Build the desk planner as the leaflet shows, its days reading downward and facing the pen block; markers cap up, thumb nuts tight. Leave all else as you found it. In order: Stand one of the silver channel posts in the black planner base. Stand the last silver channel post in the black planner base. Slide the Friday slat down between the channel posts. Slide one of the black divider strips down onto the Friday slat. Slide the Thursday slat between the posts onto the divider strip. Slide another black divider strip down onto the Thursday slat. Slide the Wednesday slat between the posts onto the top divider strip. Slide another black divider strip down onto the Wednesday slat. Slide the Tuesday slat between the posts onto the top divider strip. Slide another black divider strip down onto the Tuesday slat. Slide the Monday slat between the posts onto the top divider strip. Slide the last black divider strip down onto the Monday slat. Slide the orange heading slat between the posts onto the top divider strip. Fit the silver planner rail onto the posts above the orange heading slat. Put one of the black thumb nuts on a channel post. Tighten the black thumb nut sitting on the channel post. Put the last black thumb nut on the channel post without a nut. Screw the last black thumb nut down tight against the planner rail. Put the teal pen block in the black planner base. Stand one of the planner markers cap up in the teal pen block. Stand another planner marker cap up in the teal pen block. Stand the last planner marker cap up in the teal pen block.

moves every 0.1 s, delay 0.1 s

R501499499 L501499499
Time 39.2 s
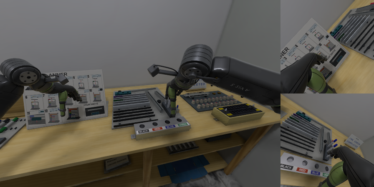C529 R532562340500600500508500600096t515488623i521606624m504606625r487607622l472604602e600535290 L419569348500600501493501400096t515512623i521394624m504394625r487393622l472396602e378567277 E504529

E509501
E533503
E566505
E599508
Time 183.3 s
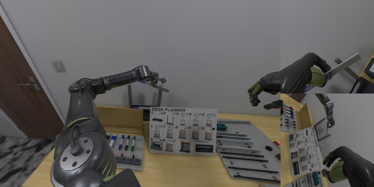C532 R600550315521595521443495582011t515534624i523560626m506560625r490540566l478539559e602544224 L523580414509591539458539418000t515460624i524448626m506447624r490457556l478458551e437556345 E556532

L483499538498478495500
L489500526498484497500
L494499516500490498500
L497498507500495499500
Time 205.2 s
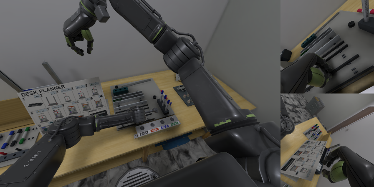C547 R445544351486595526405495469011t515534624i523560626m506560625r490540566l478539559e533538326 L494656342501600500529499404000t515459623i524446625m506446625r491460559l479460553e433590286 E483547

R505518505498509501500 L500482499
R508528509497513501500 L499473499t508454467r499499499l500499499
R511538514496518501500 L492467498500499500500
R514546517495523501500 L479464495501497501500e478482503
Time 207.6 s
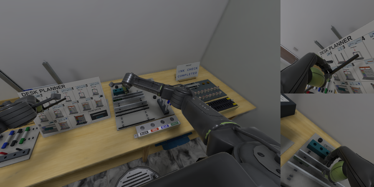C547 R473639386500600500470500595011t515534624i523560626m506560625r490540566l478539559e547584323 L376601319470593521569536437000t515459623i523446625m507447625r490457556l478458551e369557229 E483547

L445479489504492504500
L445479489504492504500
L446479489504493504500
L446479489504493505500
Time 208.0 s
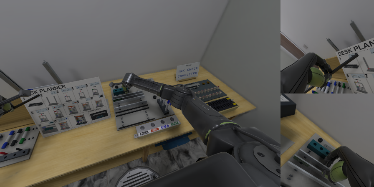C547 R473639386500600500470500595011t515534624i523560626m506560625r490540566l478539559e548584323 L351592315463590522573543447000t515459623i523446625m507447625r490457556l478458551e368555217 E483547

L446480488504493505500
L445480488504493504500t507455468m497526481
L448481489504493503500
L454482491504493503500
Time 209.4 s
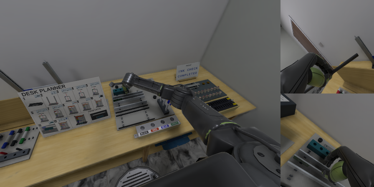C547 R474639386500600500470500595011t515534624i523560626m506560625r490540566l479539559e548584323 L310578307451584523576555465000t515459623i523446625m506447624r490457556l478458551e368552211 E483547

L503498500
hold
hold
Lt506455468i494525486m498527480
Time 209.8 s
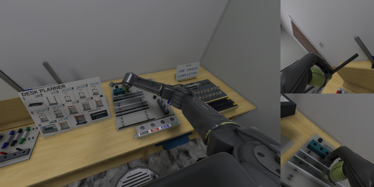C547 R474639386500600500470500595011t515534624i523560626m506560625r490540566l479539559e548584323 L311578307451584523576554465000t515459623i523446625m506447624r490457556l478458551e368553211 E483547

R501502500
R502507500500501499500
R503513499 Li494524487
R504518500500500499500
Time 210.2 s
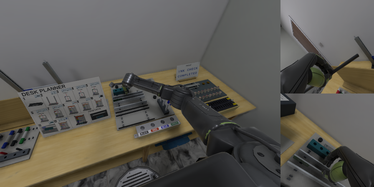C547 R474641386500600500471500596011t515534624i523560626m506560625r490540566l478539559e547585323 L311578307451584523576555465000t515459623i524447625m506447624r490457556l478458551e368553211 E483547

R504520500500500499500
R503518500
R502514500 Lt506455469i494525486
R501510499
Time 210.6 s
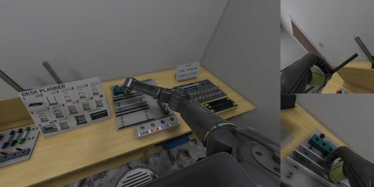C547 R475649386502600500471501596011t515534624i523560626m506560625r490540566l478539559e545588322 L311578307451584523576555465000t515459623i523446625m506447624r490457556l478458551e368553211 E483547

R501506499
R501502499
hold
hold
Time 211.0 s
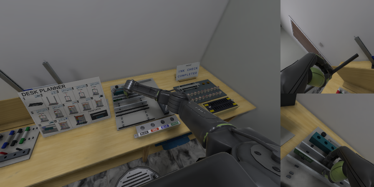C547 R475652386502600500471501596011t515534624i523560626m506560625r490540566l478539559e544589321 L311578307451584523576555465000t515459623i524446625m506447624r490457556l478458551e368553211 E483547

hold
Rt500504500i500494500m500496500
hold
Rt500504500i500494499m500496500
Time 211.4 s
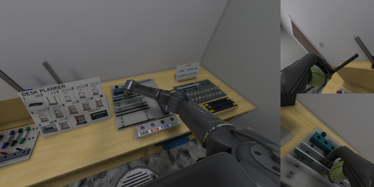C547 R475652386502600500471501596009t515534624i524559626m506558625r490540566l478539559e544590321 L311578307451584523576555465000t515459623i524446625m506447624r490457556l478458551e368553211 E483547

Rt500504500i500494499m500496500
Rt500499500i500499500m500495500
Rt500501500i500499500m501500500
Rt502521492i497491496m499493496r500500499l500500499
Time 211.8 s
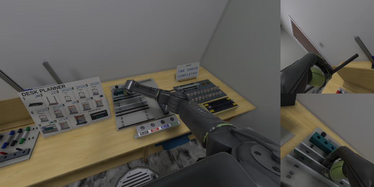C547 R475652386502600500471501596003t515536625i524554626m506554626r490540566l478539559e544589321 L311578307451584523576555465000t515459623i524446625m506447624r490457556l478458551e368553211 E483547

Rt506540478i495481490m498484489r500500497l501501498
Rt509551463i493473484m497476483l501501497
Rt509549464r500500497
R501498499500500500500t509548465i492472484m497476483r500500497l500500498
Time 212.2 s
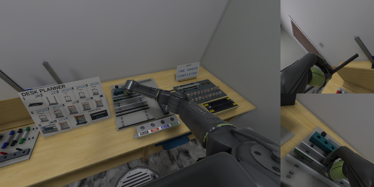C547 R475653386502600500471501596000t515540624i524553625m507553624r490540563l479540557e544590321 L311578307451584523576554465000t515459623i524446625m506447624r490457556l478458551e368553211 E483547

Rl500500498
Rr500500497l500500498
hold
Rm498475483r499501497l500501498
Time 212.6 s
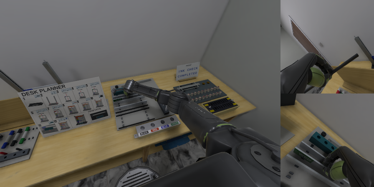C547 R475653386502600500471501596000t515540623i524553626m506554625r491540560l479540554e544590321 L311578307451584523576555465000t515459623i524446625m506447624r490457556l478458551e368553211 E483547

R501496498 L501496499500500499500
R501491498 L500491499499500497500
R501482499r500501499l500501498 L500485500497501495500
R501472499 L500479500496501492500
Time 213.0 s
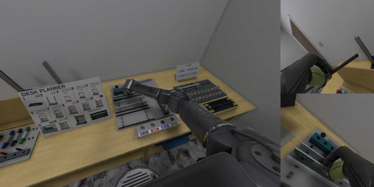C547 R475650386502600500471501596000t515540623i524553626m506553625r490541557l478541552e545589321 L311576307453586522578552465000t515459623i524446625m506447624r490457556l478458551e368552211 E483547

R508465500501501500500e510485508 L499478500496501491500
R521462501502504499500r500501499e522484508 L500482500497501493500
R535463503504506499500e532486506 L501488500498501496500
R548467505506508500500 L502493500t506456470
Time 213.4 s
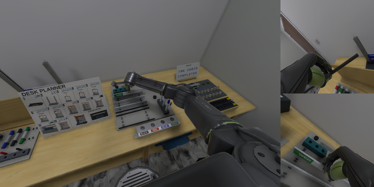C547 R480635387503600502475498597000t515540623i524553626m506553625r490542556l478542551e551584324 L310569308464591518583541461000t515459623i524446625m506447624r490457556l478458551e368550215 E483547

R555470506507509500500 L502496499
R556473505507510499500
R556473505507510499500
R556473506507510499500
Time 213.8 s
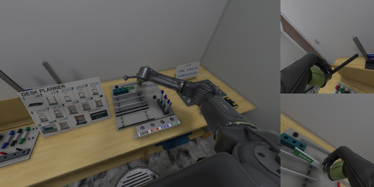C547 R503623390504599513488488599000t515540623i524553626m506553625r490542556l478542551e570580323 L310568308464592518583540460000t515459623i524446625m506447624r490457556l478458551e368550216 E483547

R556472506507510499500e537486490
R555472506507509499500e535484489
R556472506507509499500e533486487
R556473506507510499500e531488485
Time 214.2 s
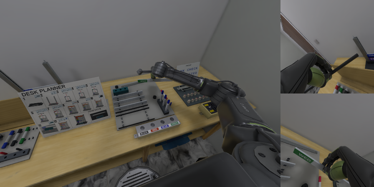C547 R528611393508597523503477597000t515540623i524553626m506553625r490542556l478542551e587575318 L310568308464592518583540460000t515459623i524446625m506447624r490457556l478458551e368550216 E483547

R556473506507510499500e529488484
R556473506507510500500e528486483
R556473506507510500500
R555472506507510499500t508547466i492472483r500501500
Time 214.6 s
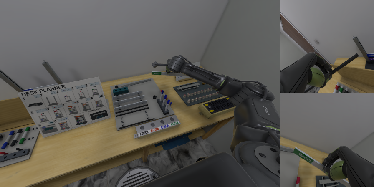C547 R552599396513594532517466593000t515540623i524553626m506553625r490542556l478542551e601569311 L310568308464592518583540460000t515459623i524446625m506447624r490457556l478458551e367550216 E483547

R555472505508510499500
R556473505508510499500
R556473506508510499500
R556473506507510499500 Lt505456470m498528479
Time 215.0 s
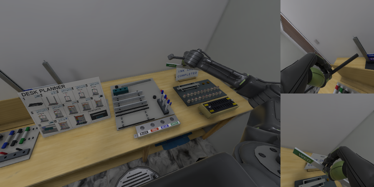C547 R576587399520590540530456585000t515540623i524553625m506553625r490543556l478542551e610564303 L310568308464592518583540460000t515459623i524446625m506447624r490457556l478458551e367550216 E483547

R553474505507509499500
R547476505507508499500
R538481504505507500500
R527486503504505500500
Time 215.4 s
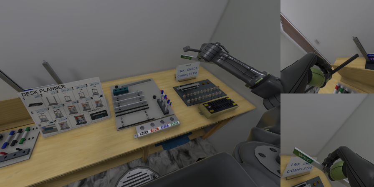C547 R598577403526585546540447575000t515540623i524553625m506553625r490543556l478542551e615560297 L310568308464592518583540460000t515459623i524446625m506447624r490457556l478458551e367550216 E483547

R517491501503503500500
R507495499
hold
R500499499
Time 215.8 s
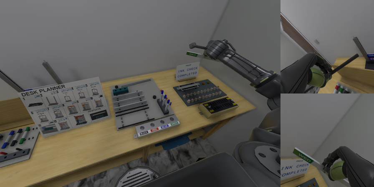C547 R604573403527584547543445572000t515540623i524553625m506553625r490543556l478542551e617559295 L310568308464592518583540460000t515459623i524446625m506447624r490457556l478458551e367550216 E483547

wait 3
R499499498 L500499498
hold
hold
L500499499
